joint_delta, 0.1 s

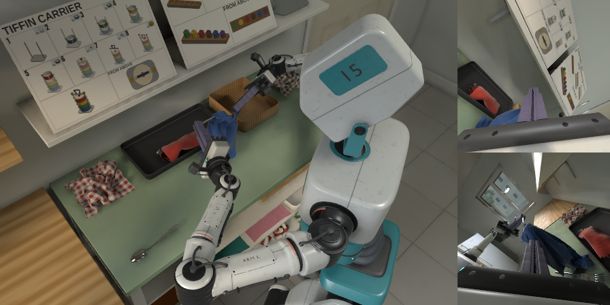R joints 104 76 -117 99 1 54 -50, 478 -197 1018, 22 97 -15, 59 -25 -77, 2. L joints 93 48 -102 129 -15 -39 -7, 522 -10 1076, 72 -69 0, -24 -26 94, 2. Torso joints 290. Base. Camera 51 764 1942, 29 -61 -74, -90 -43 0

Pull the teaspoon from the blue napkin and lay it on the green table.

R500504499495493508501498 L497503503500496501505498 B500500500
